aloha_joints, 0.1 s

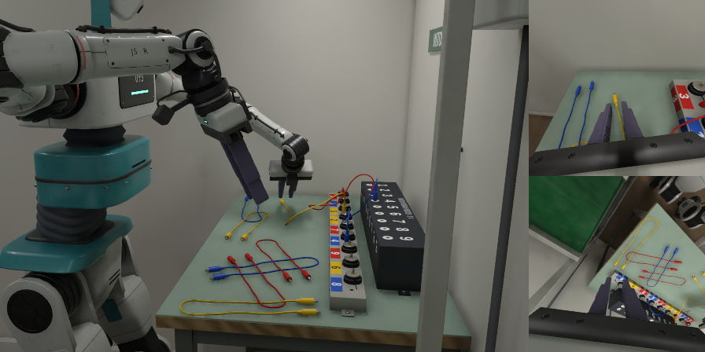R joints 115 71 -104 128 90 -70 29, 438 -236 1031, 37 20 -91, -48 87 0, 26. L joints 70 54 -96 86 50 -102 -39, 432 516 830, -16 69 -71, 98 22 0, 22. Torso joints 378. Base. Camera 551 -1053 1251, -12 97 -22, 99 12 1
[1.218, 0.941, -1.671, 1.503, 0.868, -1.784, -0.689, 0.17, 1.998, 1.239, -1.812, 2.238, 1.568, -1.230, 0.514, 0.21, 0.378, 0.000, 0.000, 0.000]

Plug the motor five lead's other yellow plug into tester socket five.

[1.205, 0.964, -1.671, 1.483, 0.864, -1.757, -0.700, 0.17, 1.999, 1.239, -1.812, 2.239, 1.568, -1.230, 0.514, 0.21, 0.378, 0.000, 0.000, 0.000]
